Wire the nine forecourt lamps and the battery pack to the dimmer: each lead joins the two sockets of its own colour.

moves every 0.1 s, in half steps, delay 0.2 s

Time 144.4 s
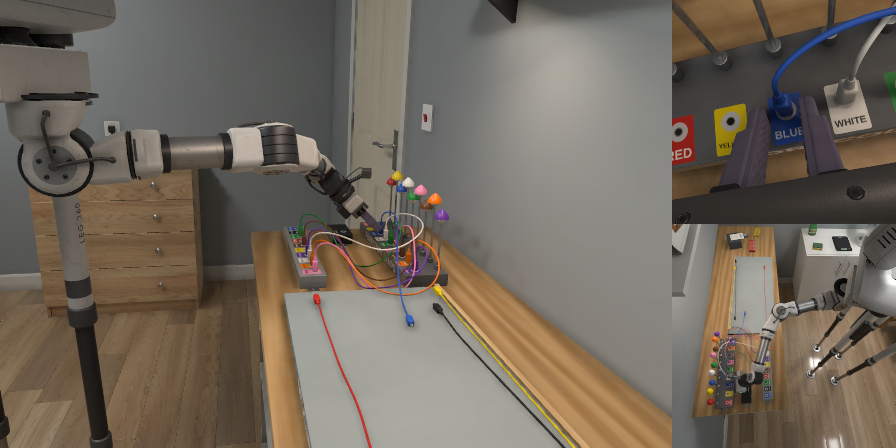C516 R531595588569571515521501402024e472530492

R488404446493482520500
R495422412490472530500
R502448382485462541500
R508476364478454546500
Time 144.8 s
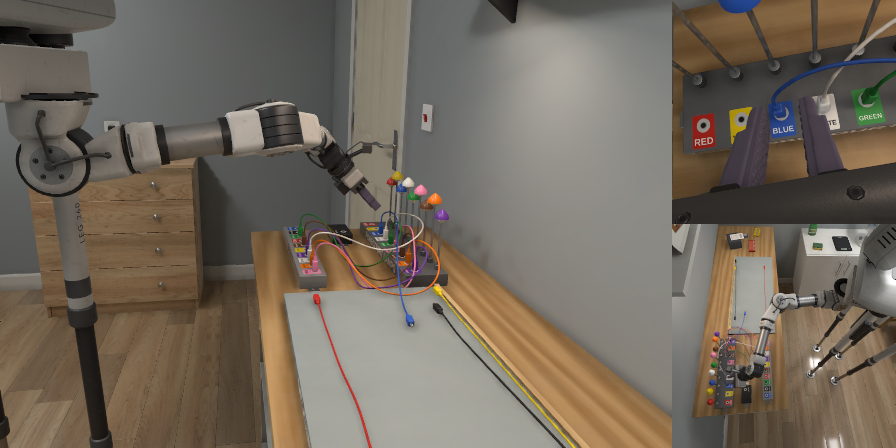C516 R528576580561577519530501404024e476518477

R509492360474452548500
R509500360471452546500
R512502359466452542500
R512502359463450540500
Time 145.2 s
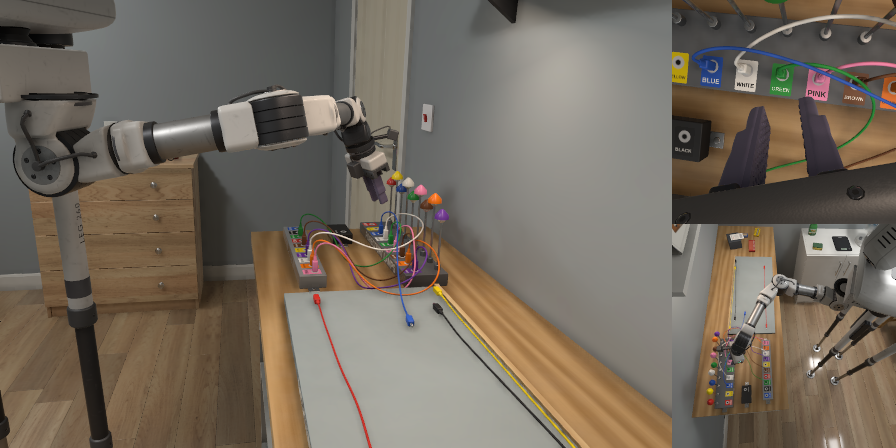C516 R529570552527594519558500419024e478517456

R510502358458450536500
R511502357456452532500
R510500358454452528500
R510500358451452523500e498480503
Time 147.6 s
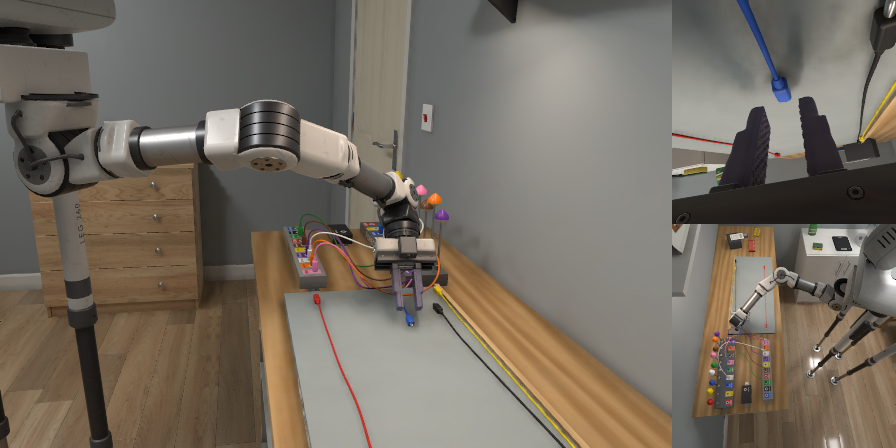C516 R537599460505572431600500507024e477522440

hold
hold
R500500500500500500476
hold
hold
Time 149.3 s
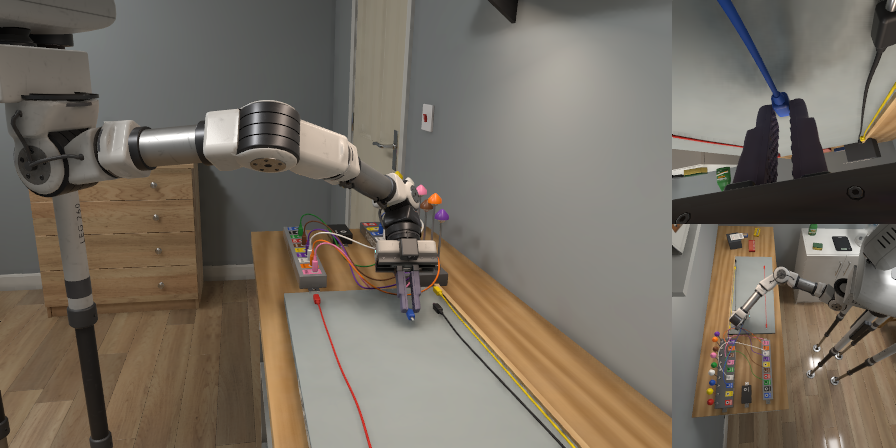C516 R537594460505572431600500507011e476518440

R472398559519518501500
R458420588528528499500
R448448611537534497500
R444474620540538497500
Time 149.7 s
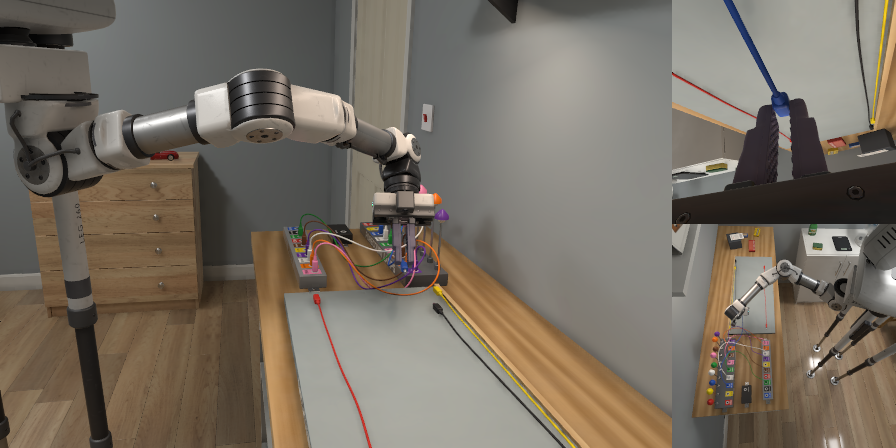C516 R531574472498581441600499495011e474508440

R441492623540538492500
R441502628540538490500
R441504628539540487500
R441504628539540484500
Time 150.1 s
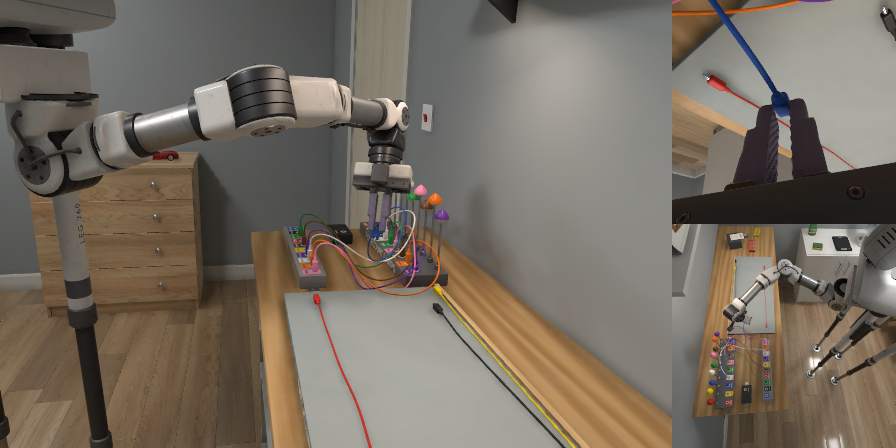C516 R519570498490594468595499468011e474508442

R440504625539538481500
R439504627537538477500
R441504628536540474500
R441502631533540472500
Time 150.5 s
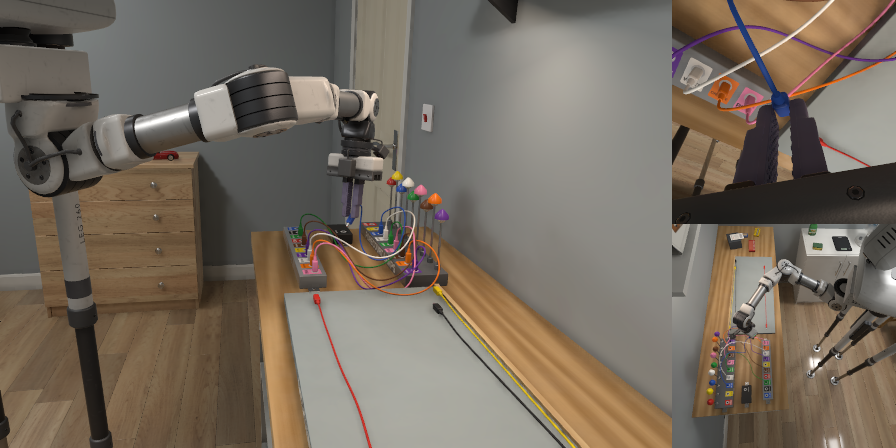C516 R506570524498600496582500442011e474508442

R441502628533538469500
R439502627529536467500e505496561
R442500626528538466500e505504581
R441502628525538466500e499506609
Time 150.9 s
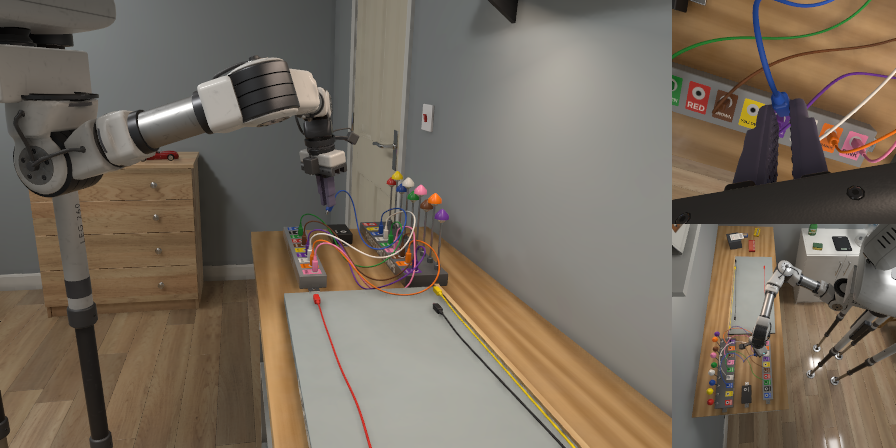C516 R494570551521596516562499422011e475505451

R441502628522538464500e492514628
R440506625520538463500e477516652
R442516619517536460500
R452538599512530467500
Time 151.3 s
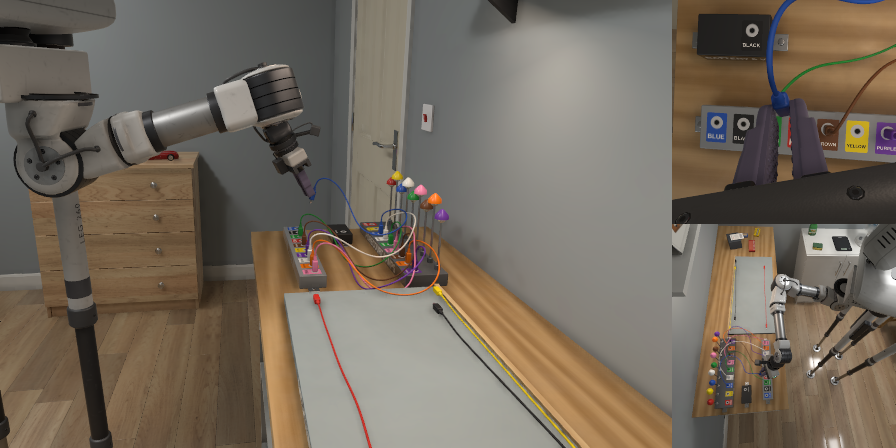C516 R481571577549585521538500408011e473508478

R464560576509524474500
R481576543506514485500
R491580518502506494500
R499562502
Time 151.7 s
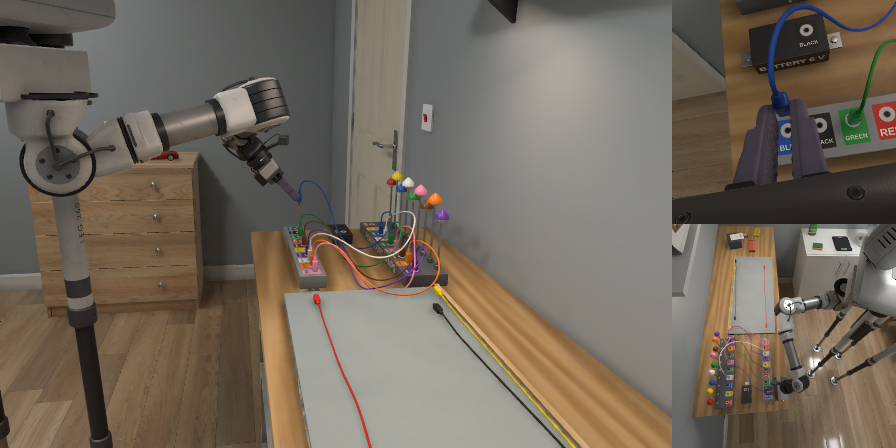C516 R473582594567572516522501402011e464515503

R500540497
R501518498
hold
hold
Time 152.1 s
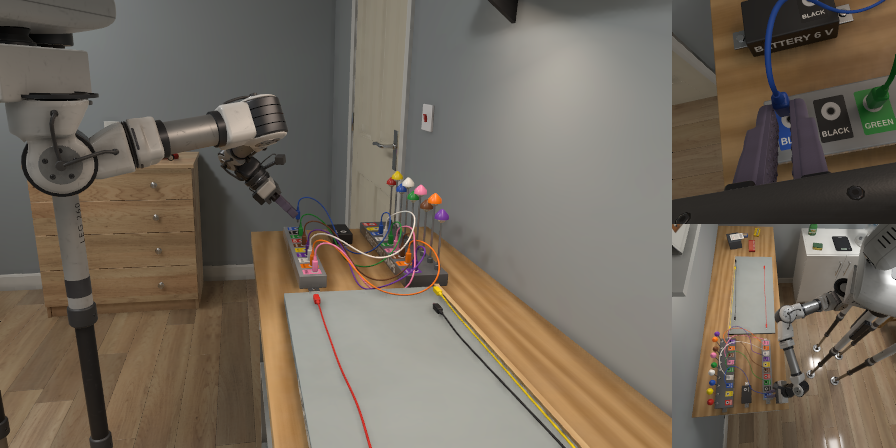C516 R473592594568572515521501402011e464521506

hold
R500508500500500497500
R498518499
R498522499
R500518500
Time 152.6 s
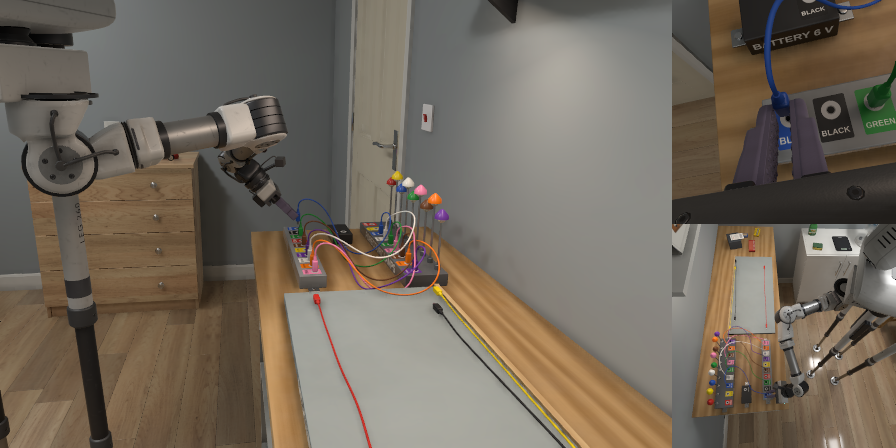C516 R473594594569571515521501402011e464522506

R500516500
R500518500
R500522500499500504500
R500526500
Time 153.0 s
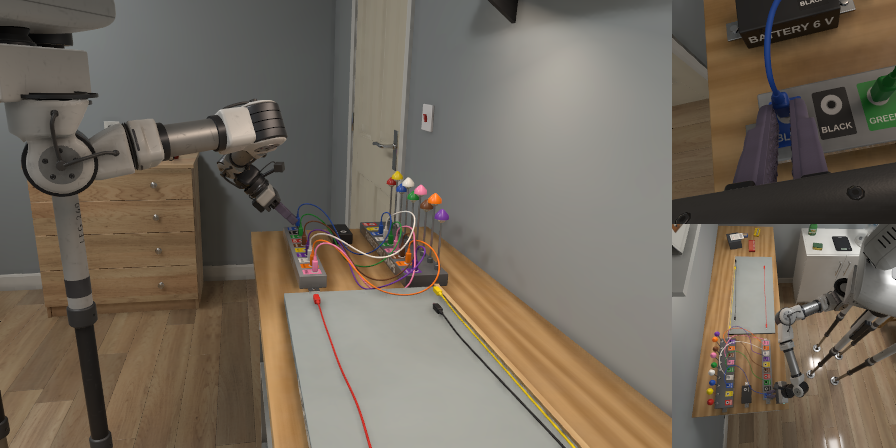C516 R473596594569571515521501402011e464523507

R498532499498500506500
R498536499497500508500
hold
R500526500
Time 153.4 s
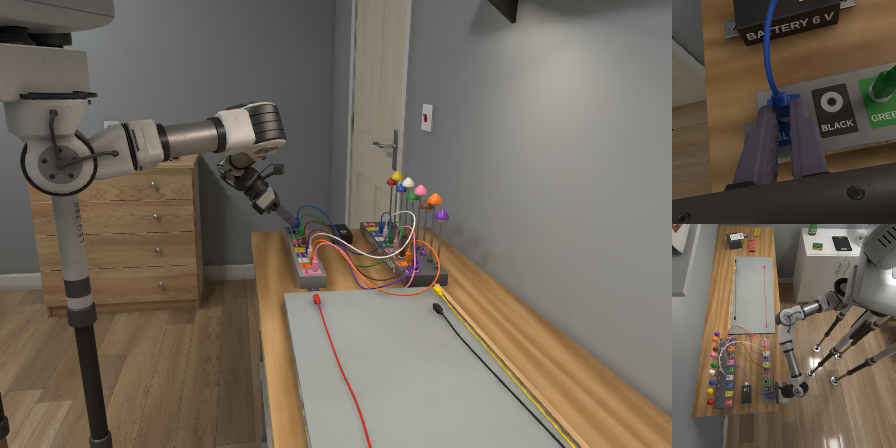C516 R473598594569571515520501402011e464525507

R500516500499500504500
R500506500499500502500
R500504500
hold
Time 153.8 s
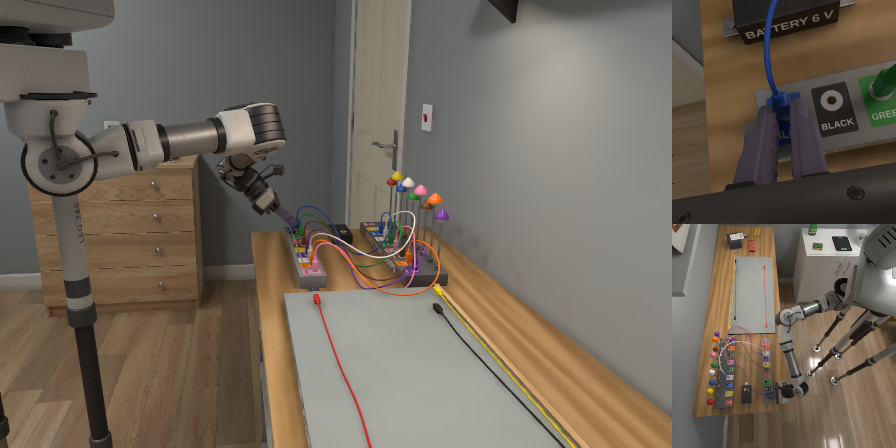C516 R473598594569571515520501402011e464525507

hold
R502504501499498502513
hold
hold
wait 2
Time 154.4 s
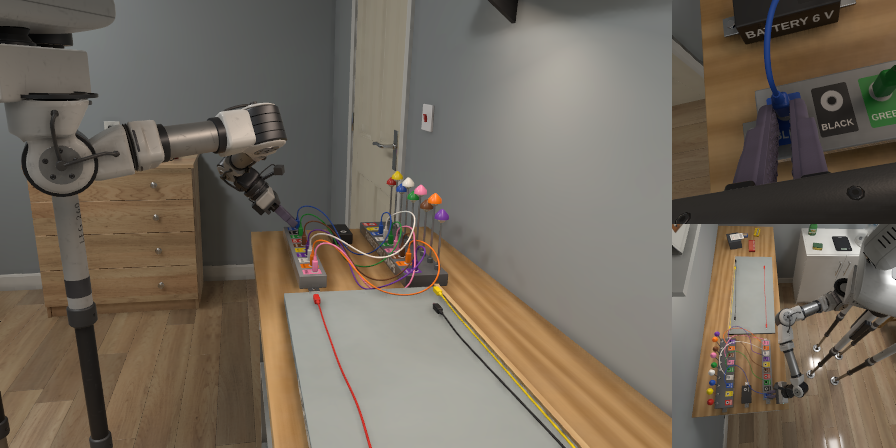C516 R473598594569571515520501402011e464525507

R500500500
R498490499
R496476499
R492452497500502500500
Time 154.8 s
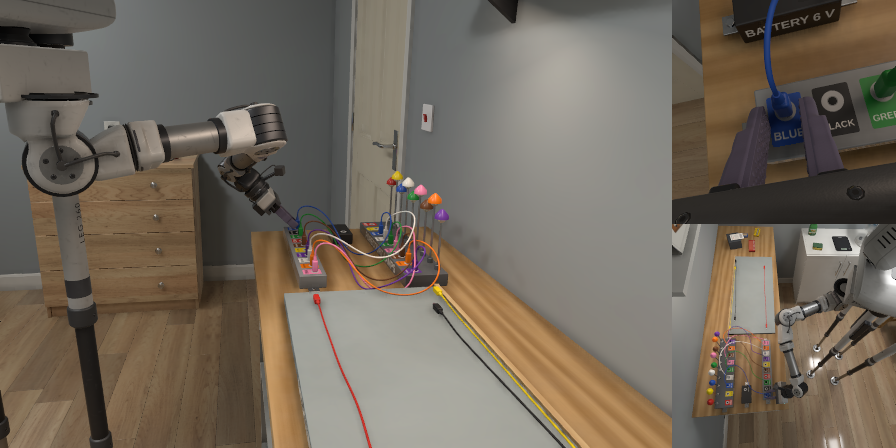C516 R473598594569571515521501402024e464524507

R489422492500502503500e499450487
R499404477498508509500
R519402454497518518500
R545420429497528528500
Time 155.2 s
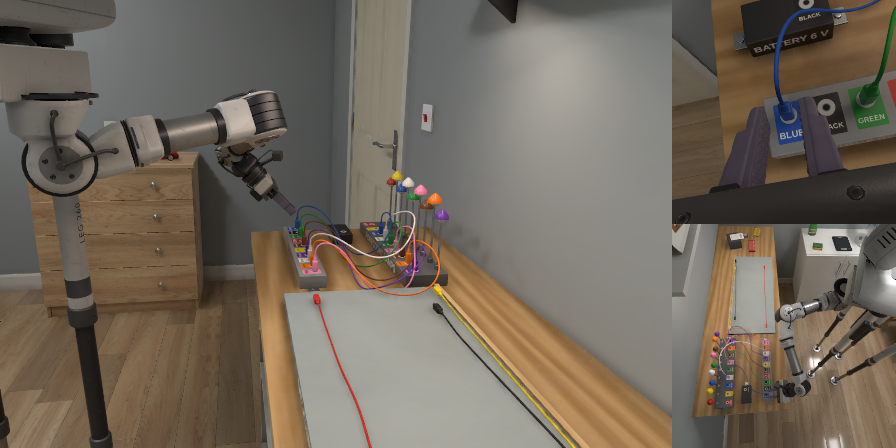C516 R471583592567573513518501402024e464515504

R568450408497538538500
R584476396500544544500
R591494390504546545500
R593500390507544545500
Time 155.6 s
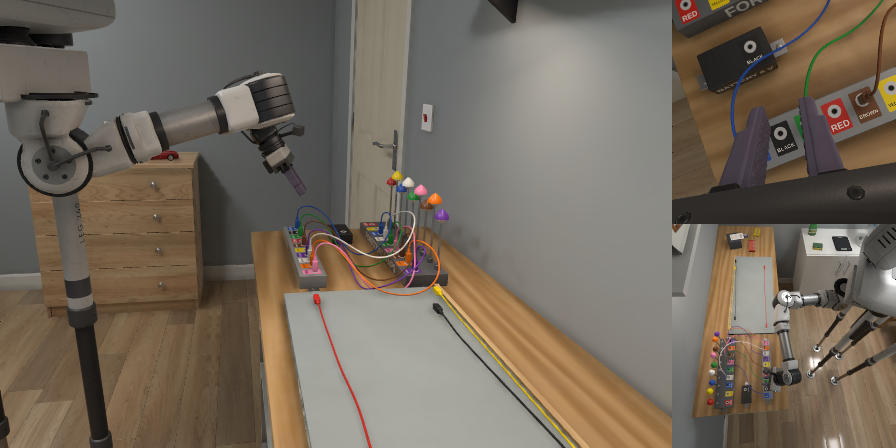C516 R484571574548588498493501400024e471511487

R592502392511544543500
R589502392515546543500
R589502392519546541500
R592502392520544540500
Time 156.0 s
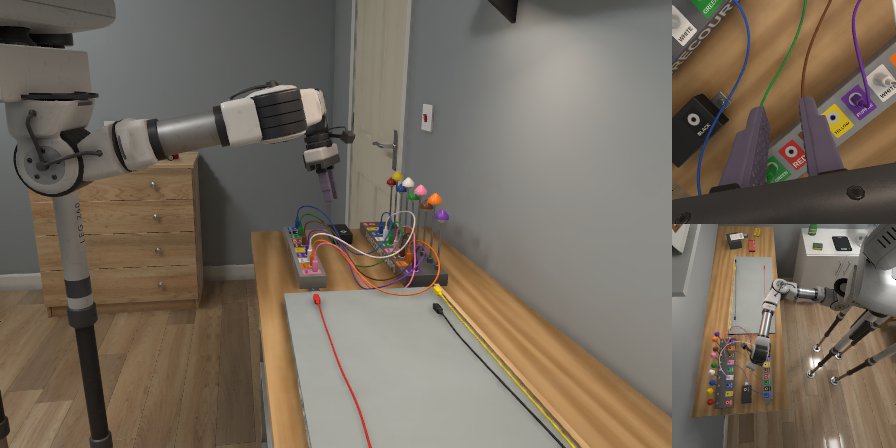C516 R503571551515599495460501408024e477516465

R592502392524544538500
R589502392528544536500
R589502392531544533500
R591502393533544529500
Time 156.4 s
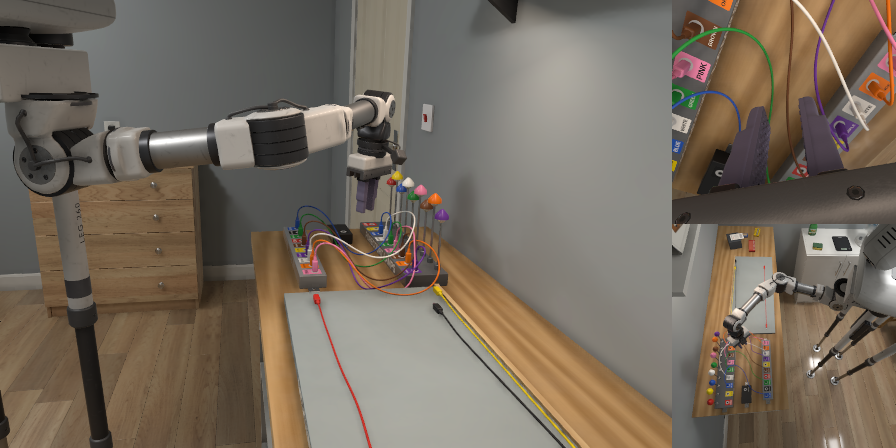C516 R523571528488598513433501426024e478524447

R591502393535544526500
R588506394538544523500
R587510395537544520500
R580528405535540516500
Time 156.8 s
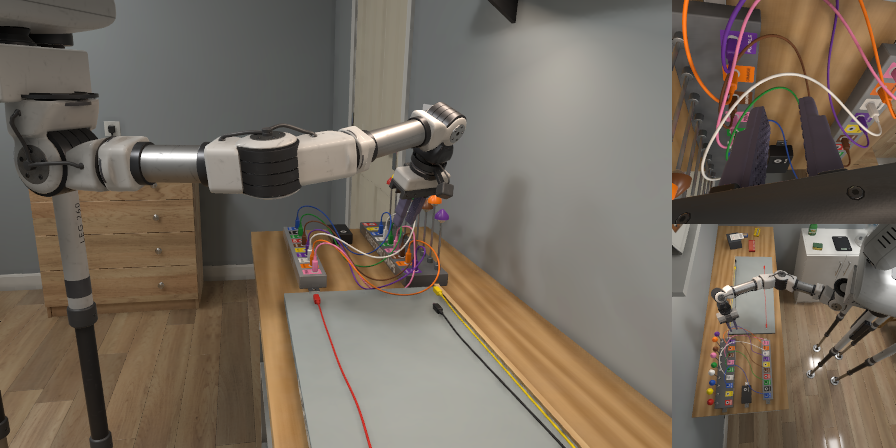C516 R543571505478587544412502452024e477533436

R567552423530534510500
R545574449521524505500
R523582475510512503500
R509574492504504501500
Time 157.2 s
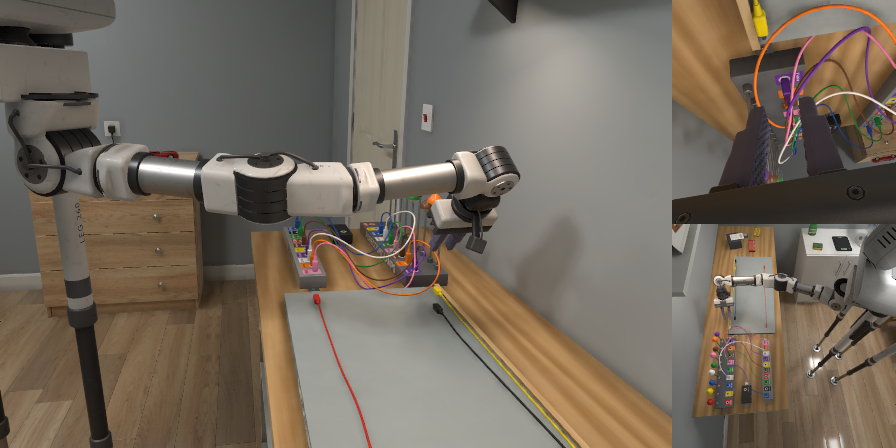C516 R557580488484573567403501475024e477541435

R503552500
R500528500
R500512500
hold
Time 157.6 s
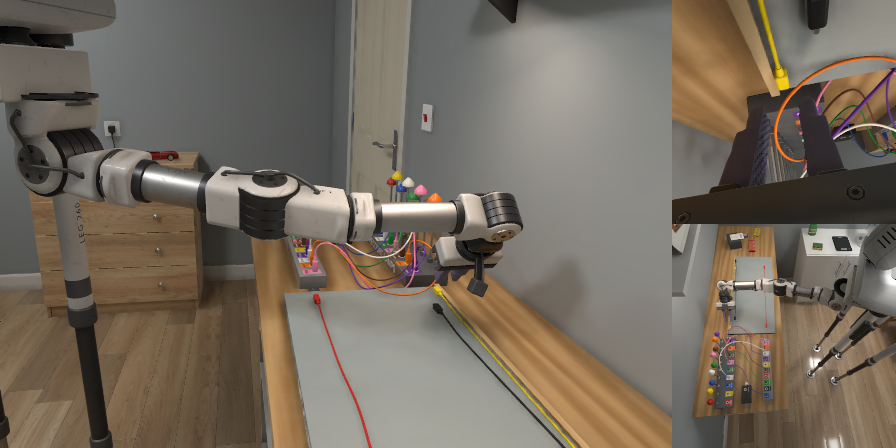C516 R558592487485571569403501477024e477546439

hold
hold
R497504515500502500500
R494510528500504500500
R491524536500506500500
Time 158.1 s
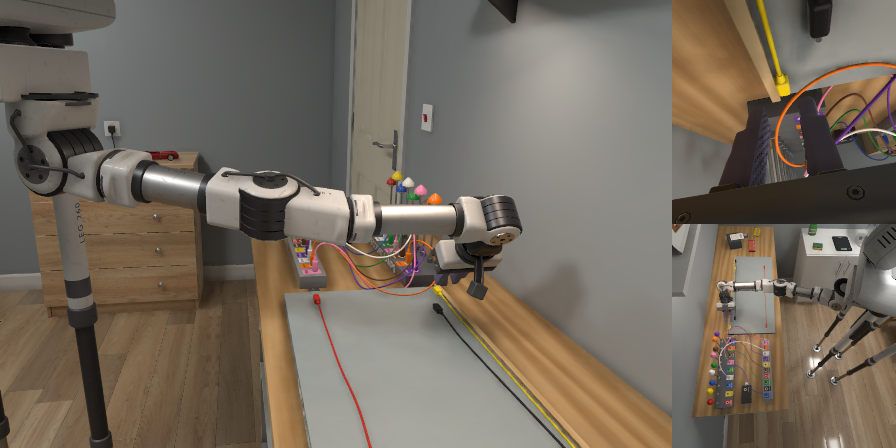C516 R558592487485571568403501477024e477547438

R491532536500506500500
R494530525
R499520512
hold
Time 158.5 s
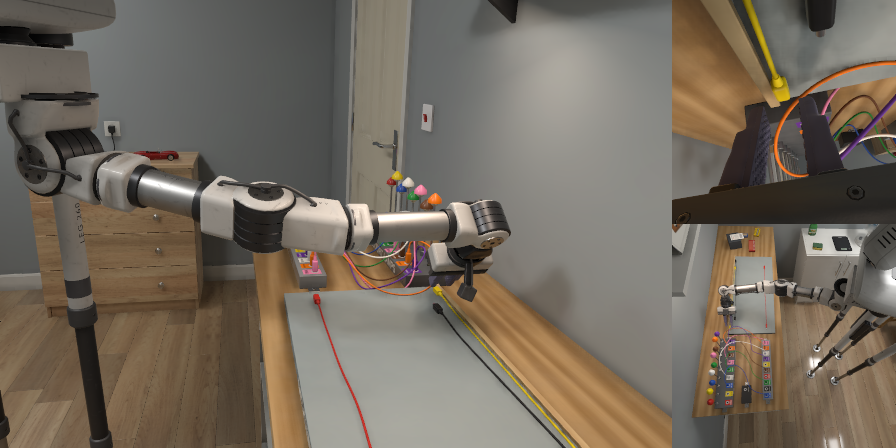C516 R556598494488571569402501481024e475552435

hold
R501500498
R501500498500500500476
R500500500
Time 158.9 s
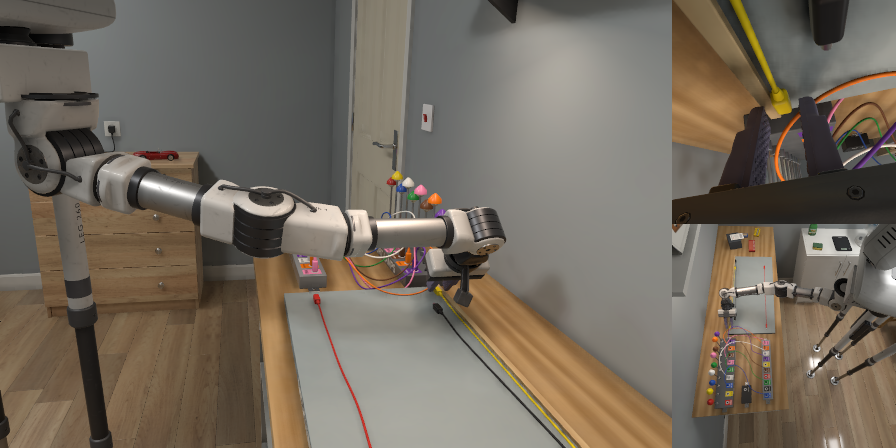C516 R556600495488571569402501481024e475552436

hold
hold
hold
hold
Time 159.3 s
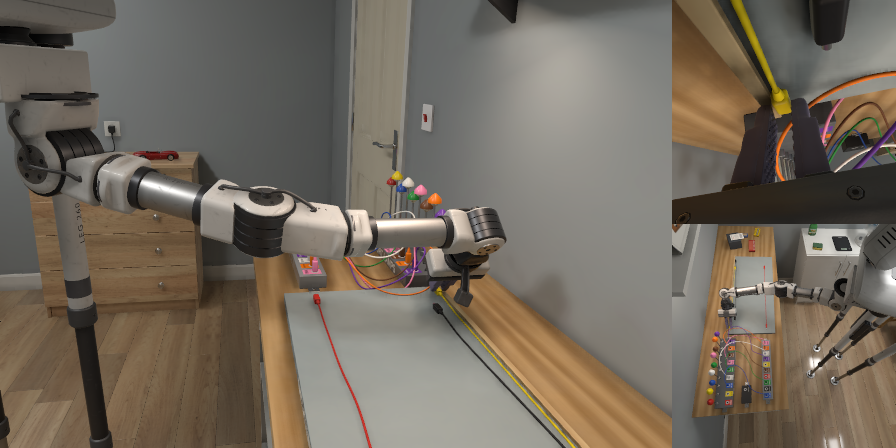C516 R556599495488571569402501481011e475552436

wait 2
R501498488
R504494478
R507476468
R507454468
R503424480497498500500
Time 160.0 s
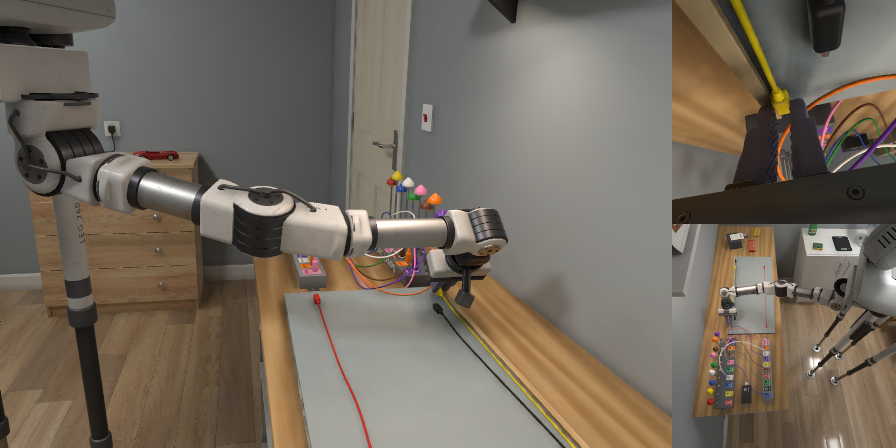C516 R557599492488571569402501481011e475551435

R496404502494494498500
R487402535484484495500
R474414565473472493500
R462438596462460487500
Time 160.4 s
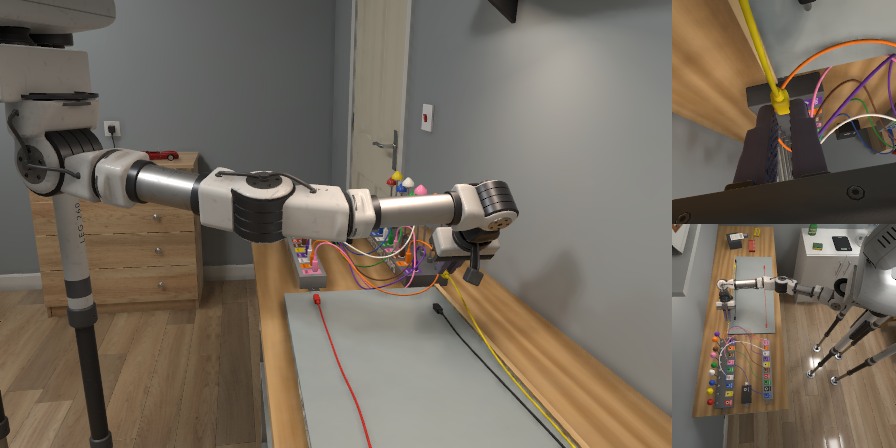C516 R557582489486574566402502478011e476541434

R453464614457454481500
R451484623456450475500
R451496623457448471500
R455500626459448468500
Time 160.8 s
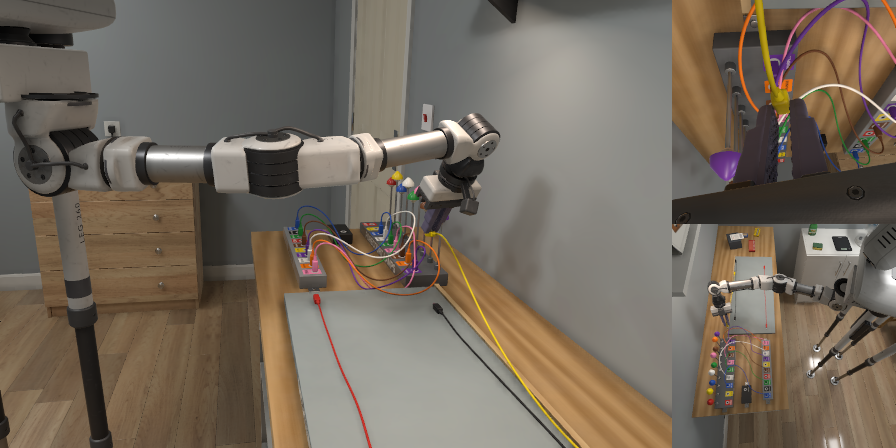C516 R548571511480590538413502450011e479528452

R456498627463448463500
R462498629468448459500
R468498628472448457500
R472500629476450455500
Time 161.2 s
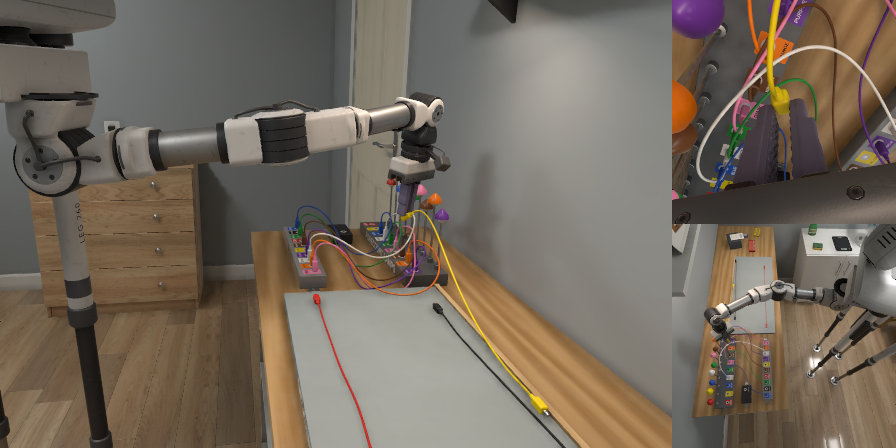C516 R538571538497600504439502421011e477521473

R476500631480450450500e472492581
R480498632485448449500
R481500630490448450500
R484508630495448449500
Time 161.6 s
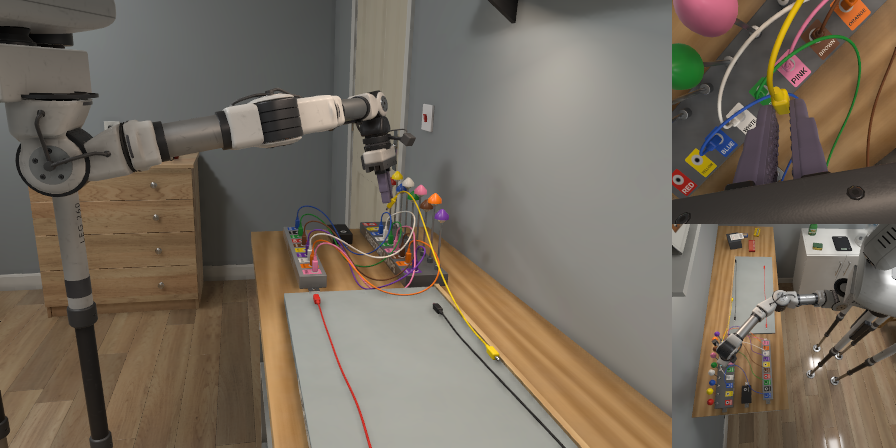C516 R532571565532595492473501404011e471518491

R486522624500452450500
R490544602502460460500
R494566575504470471500
R500578540505482484500
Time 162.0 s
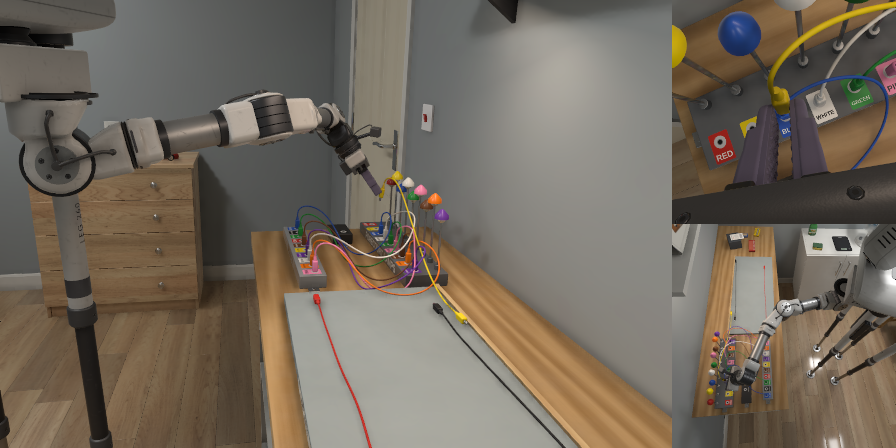C516 R529573592564577506509500400011e466521502

R503578517503492492500
R503558502
R501538498
R501518498
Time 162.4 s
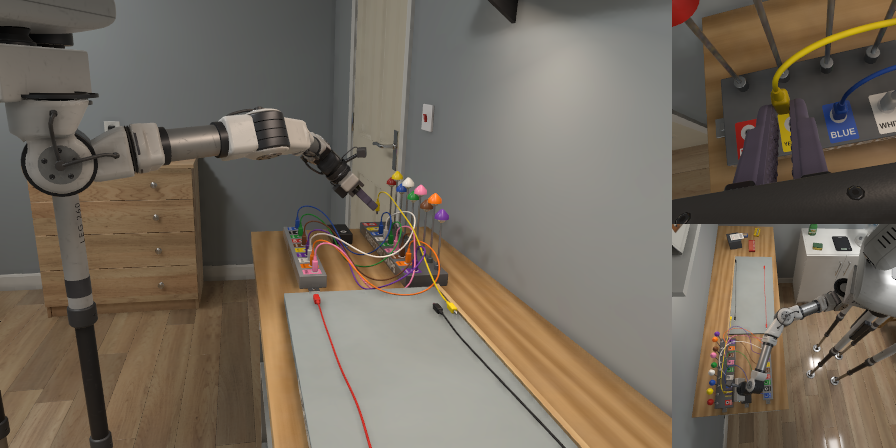C516 R528589600571569515521501402011e465530505

hold
hold
hold
R498508499
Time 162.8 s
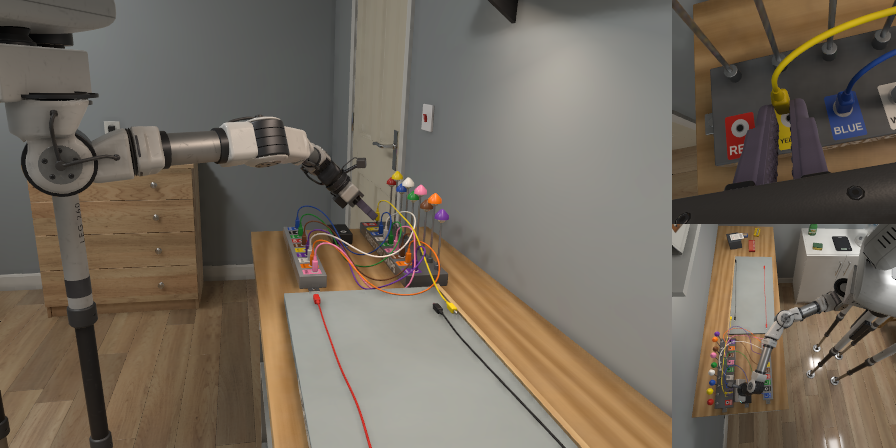C516 R529592600571569515520501402011e465531505

R498518499502500501500
R498522499
R501520498
R500518500
R499516502
